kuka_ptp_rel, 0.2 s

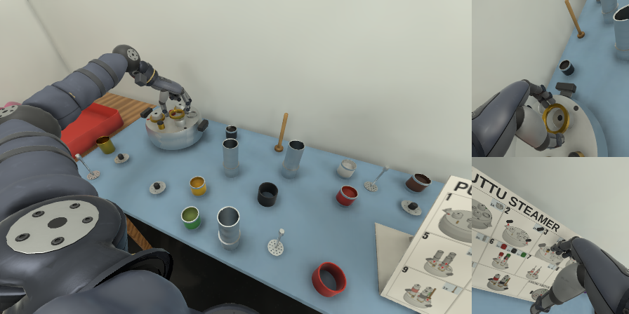R joints 97 90 -75 120 -98 77 -149, 451 -400 239, 0 0 -100, 100 0 0, 96, tips 15 -12 123, 21 106 124, 4 106 125, -13 107 122, -28 104 102. L joints 68 82 -60 68 110 -71 -48, 506 587 145, 0 1 -100, -87 49 0, 53, tips 13 -8 124, 24 -76 126, 7 -77 125, -10 -43 56, -22 -41 51. Torso joints 620. Base. Head 35 45. Camera 117 47 534, 58 41 -71, 57 -82 0

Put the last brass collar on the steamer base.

R: PTP_REL {A1 0.01, A2 -0.05, A3 0.01, A4 0.02, A5 -0.03, A6 0.05, A7 0.06}
L: PTP_REL {A1 -0.30, A2 -0.14, A3 -0.12, A4 -0.35, A5 0.40, A6 0.25, A7 -0.51}
L: GRIP(38.4)
L: SET_thumb({thumb_x 1.5, thumb_y 0.9, thumb_z 0.3})
